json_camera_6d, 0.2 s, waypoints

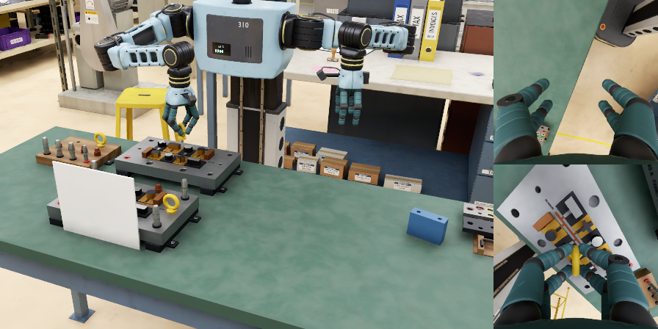R -192 -105 1513, -2 90 44, -85 22 -48, 4, tips 19 -10 130, 19 11 130, -19 10 130, -19 -10 130. L 278 -138 1428, -1 90 44, 5 -44 90, 75, tips 18 45 131, 19 -45 131, -19 -45 132, -19 44 131. Base. Camera 717, 1 -90 -44
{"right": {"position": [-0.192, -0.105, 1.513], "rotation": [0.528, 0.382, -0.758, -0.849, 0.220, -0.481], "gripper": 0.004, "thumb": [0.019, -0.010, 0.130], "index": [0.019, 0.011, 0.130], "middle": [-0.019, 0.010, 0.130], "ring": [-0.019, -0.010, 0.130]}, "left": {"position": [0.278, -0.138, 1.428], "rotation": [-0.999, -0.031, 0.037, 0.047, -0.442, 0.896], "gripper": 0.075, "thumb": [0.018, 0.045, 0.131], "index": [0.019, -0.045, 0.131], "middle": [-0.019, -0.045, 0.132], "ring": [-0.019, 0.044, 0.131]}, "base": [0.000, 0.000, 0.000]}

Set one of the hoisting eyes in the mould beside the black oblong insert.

{"right": {"position": [-0.128, -0.092, 1.489], "rotation": [0.792, 0.273, -0.546, -0.610, 0.341, -0.715], "gripper": 0.000, "thumb": [0.019, -0.002, 0.127], "index": [0.019, -0.004, 0.123], "middle": [-0.019, -0.005, 0.123], "ring": [-0.019, 0.005, 0.123]}, "left": {"position": [0.278, -0.138, 1.428], "rotation": [-0.999, -0.032, 0.036, 0.047, -0.442, 0.896], "gripper": 0.075, "thumb": [0.018, 0.046, 0.131], "index": [0.019, -0.046, 0.131], "middle": [-0.019, -0.045, 0.132], "ring": [-0.019, 0.045, 0.131]}, "base": [0.000, 0.000, 0.000]}
